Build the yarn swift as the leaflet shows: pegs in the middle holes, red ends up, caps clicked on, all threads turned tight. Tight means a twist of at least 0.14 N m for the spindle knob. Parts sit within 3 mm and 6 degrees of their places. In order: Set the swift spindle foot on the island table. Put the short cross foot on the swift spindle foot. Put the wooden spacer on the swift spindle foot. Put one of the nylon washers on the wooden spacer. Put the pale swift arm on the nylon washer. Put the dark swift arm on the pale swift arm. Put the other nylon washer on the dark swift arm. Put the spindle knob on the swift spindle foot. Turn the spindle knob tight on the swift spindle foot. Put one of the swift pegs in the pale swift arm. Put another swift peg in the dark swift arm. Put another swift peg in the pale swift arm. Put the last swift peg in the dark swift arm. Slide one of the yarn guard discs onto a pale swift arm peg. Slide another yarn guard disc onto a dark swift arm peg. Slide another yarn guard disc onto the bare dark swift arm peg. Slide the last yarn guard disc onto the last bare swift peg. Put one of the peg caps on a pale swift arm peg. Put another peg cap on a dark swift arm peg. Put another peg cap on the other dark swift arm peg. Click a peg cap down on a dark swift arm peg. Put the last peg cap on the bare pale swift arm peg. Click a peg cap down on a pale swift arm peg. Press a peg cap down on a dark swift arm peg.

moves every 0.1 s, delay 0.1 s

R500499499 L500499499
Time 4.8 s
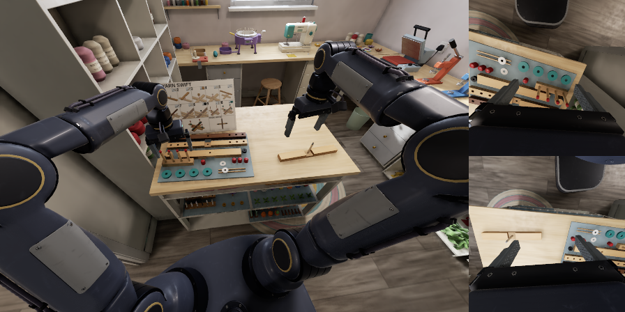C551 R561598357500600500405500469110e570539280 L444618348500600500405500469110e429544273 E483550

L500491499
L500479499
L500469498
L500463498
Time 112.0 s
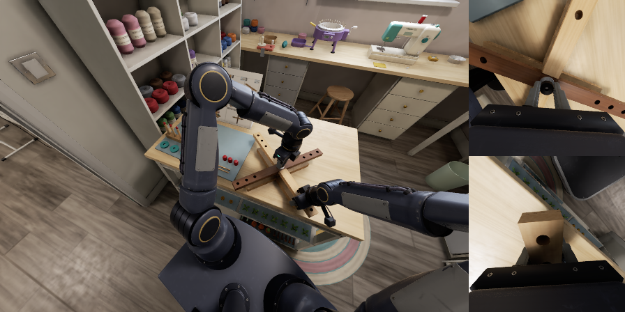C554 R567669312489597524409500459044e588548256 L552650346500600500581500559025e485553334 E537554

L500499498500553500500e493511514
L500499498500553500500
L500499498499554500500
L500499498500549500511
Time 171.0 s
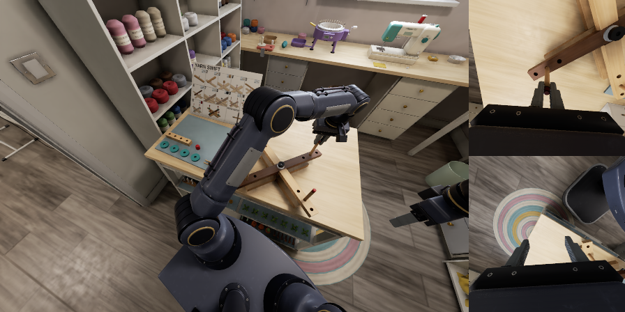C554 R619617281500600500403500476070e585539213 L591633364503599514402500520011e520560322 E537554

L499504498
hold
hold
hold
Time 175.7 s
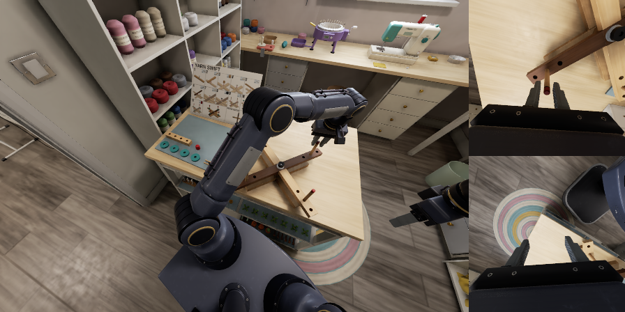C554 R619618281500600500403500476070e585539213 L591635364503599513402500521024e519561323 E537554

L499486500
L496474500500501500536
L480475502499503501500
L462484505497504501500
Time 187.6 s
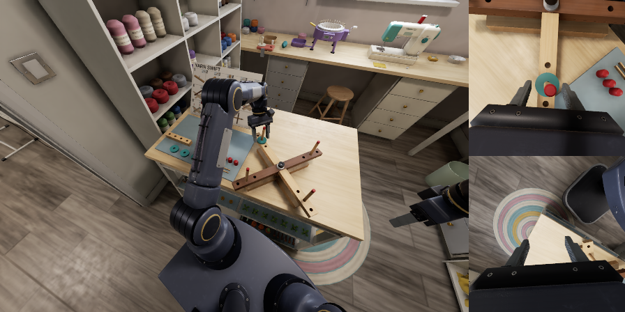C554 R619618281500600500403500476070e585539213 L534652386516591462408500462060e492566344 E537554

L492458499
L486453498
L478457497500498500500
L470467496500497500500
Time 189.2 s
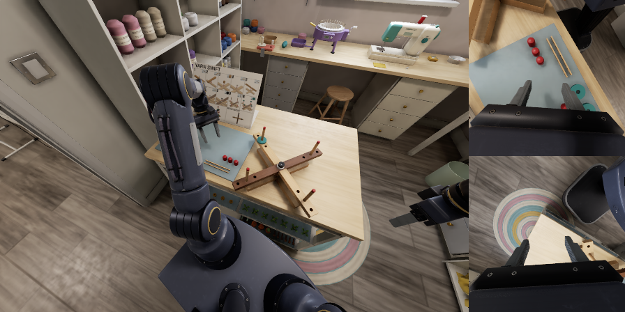C554 R619618281500600500403500476070e586539213 L471647379523591466417500444060e463553332 E537554

L450517495500496500500
L451518495500496501500
L455516495500496501500
L461513495500496500500
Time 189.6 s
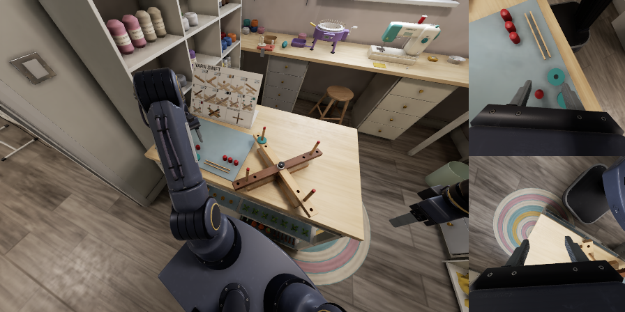C554 R619618281500600500403500476070e586539213 L451654377525591467420500440060e456557335 E537554

L470511496500497500500
L481507498
L490503498
hold
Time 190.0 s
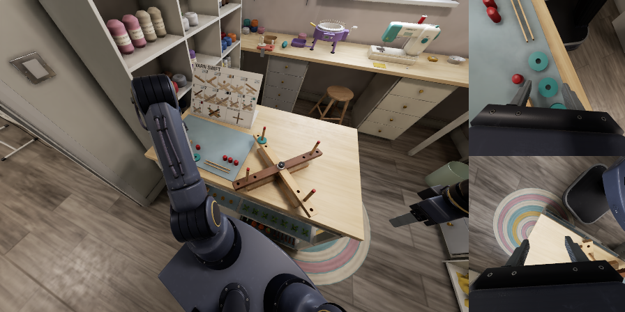C554 R620618281500600500403500476070e586539213 L436660376526591468423500436060e451561338 E537554

hold
hold
L500499499501499500500
L500500499
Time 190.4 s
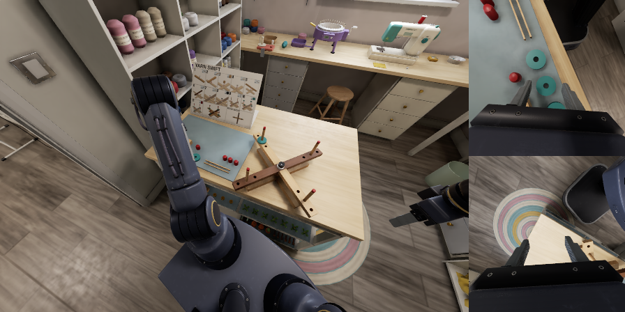C554 R619618281500600500403500476070e586539213 L435660375526591469423500436060e451562338 E537554

L500509499
L500518500
L500518500
L500514499501500500460
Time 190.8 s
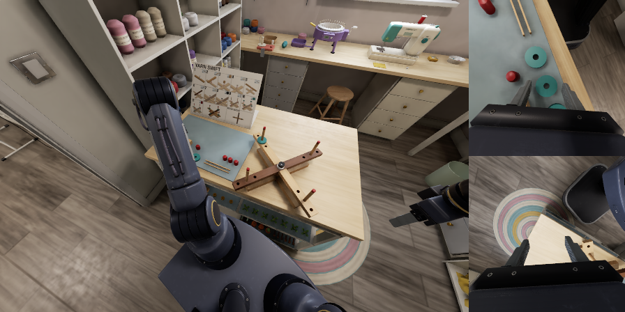C554 R619618281500600500403500476070e586539213 L435666376526591469424500435060e451563340 E537554

L501508499501500500460
L501504499500500500460
L500501499500500500460
L500500499500500500490
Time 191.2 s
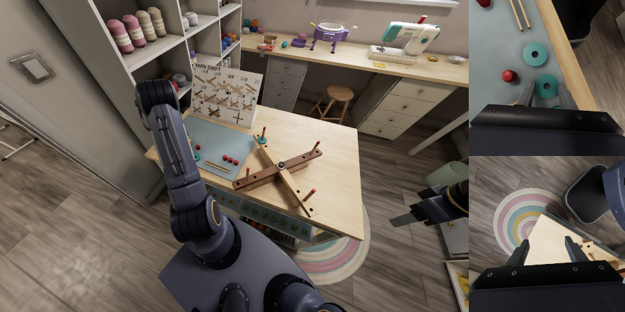C554 R619618281500600500403500476070e586539213 L435669376526591469424500435044e450566341 E537554

L500500499500500500490
L500500499500500500490
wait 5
L503487499
L509475498
L526472496
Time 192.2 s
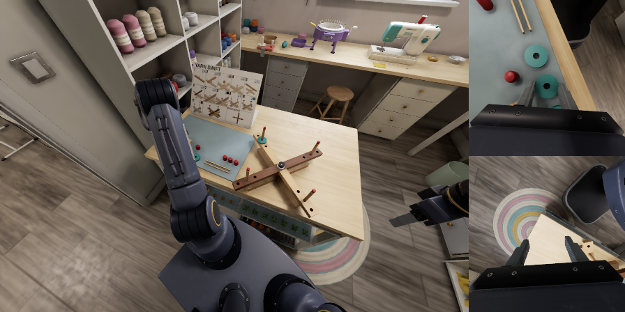C554 R620618281500600500403500476070e586539213 L436665376526591469424500435044e451565341 E537554

L543476494
L552479494
L552480494500500500500
L552479494
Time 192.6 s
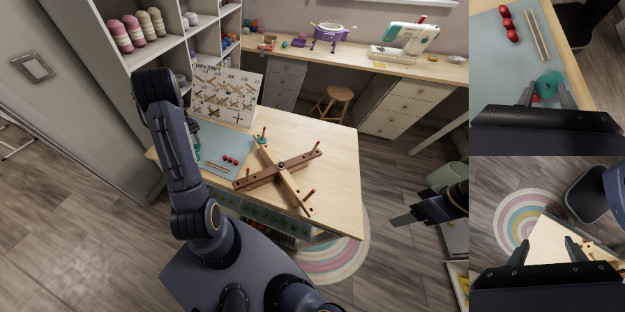C554 R619618281500600500403500476070e586539213 L454656374526592469424500435044e456555334 E537554

L552480494
L551482495
L552484495
L554485494
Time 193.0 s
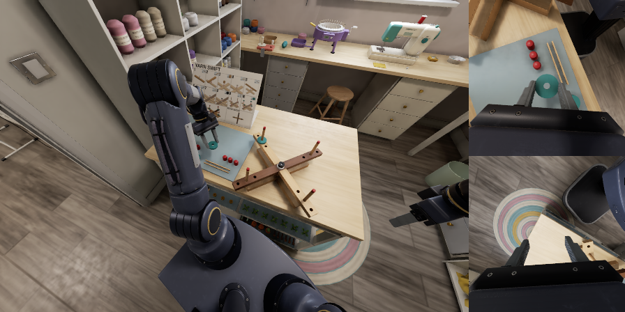C554 R619618281500600500403500476070e586539213 L477648373526592470424500435044e462549327 E537554

L554485494
L552486494
L554486494
L554486494
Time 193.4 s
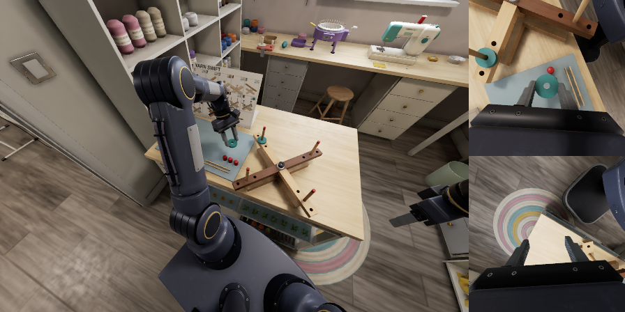C554 R619618281500600500403500476070e586539213 L501642371526592469424500435044e467546325 E537554

L553487495
L554486495
L553486494
L554486493
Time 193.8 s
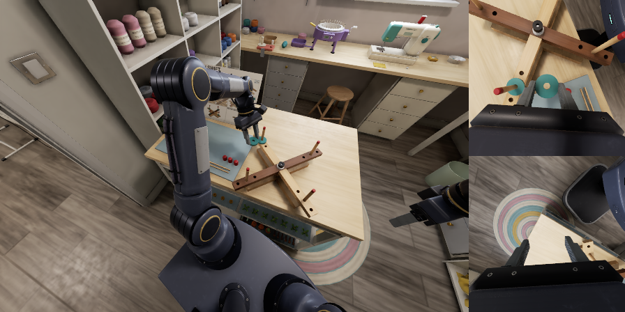C554 R619618281500600500403500476070e586539213 L524636369526592469424500435044e475546325 E537554

L554487494
L553487494
L552487494
L553489494
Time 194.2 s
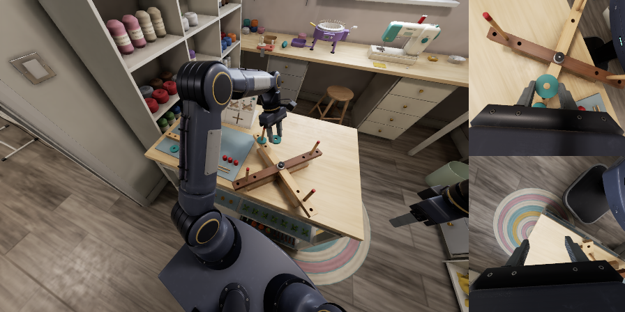C554 R619618281500600500403500476070e585539213 L548630367526592469424500435044e486548327 E537554

L555490495
L553491495
L552492494
L548494495
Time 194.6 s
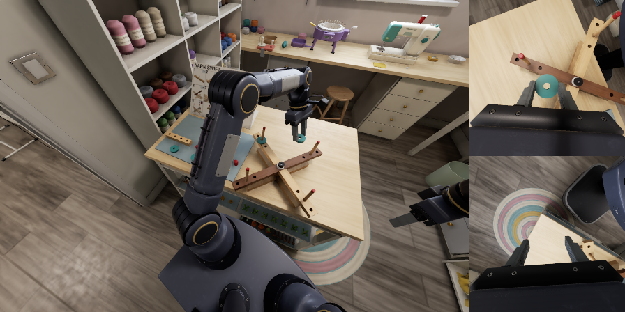C554 R619618281500600500403500476070e585539213 L572626365526592469424500435044e500554329 E537554

L544495495
L531497496
L521499497
L510499498
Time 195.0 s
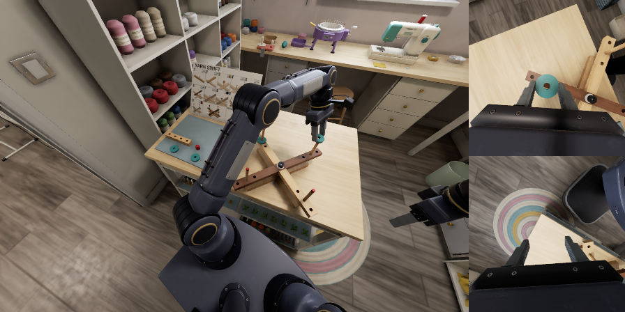C554 R619618281500600500403500476070e585539213 L588625364526592469424500435044e513562331 E537554

L503500499
L499499500
hold
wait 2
L498505500
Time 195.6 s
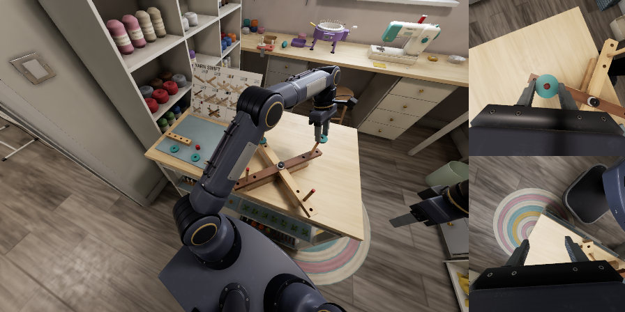C554 R619618281500600500403500476070e585539213 L591625364526591469424500435044e516564331 E537554

L497511501
L497512501
L498511500
L499516499
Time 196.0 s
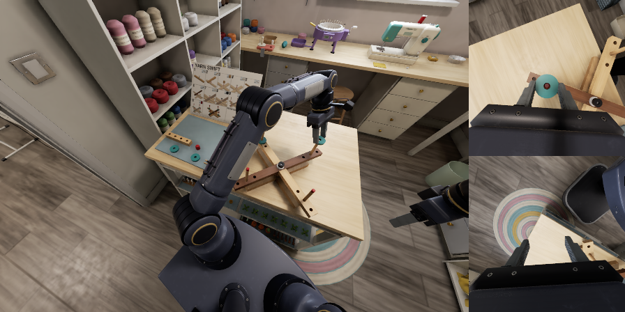C554 R619618281500600500403500476070e585539213 L590628364526591469424500435044e516565331 E537554

L499524499
L499529500
L499531500
L499529499
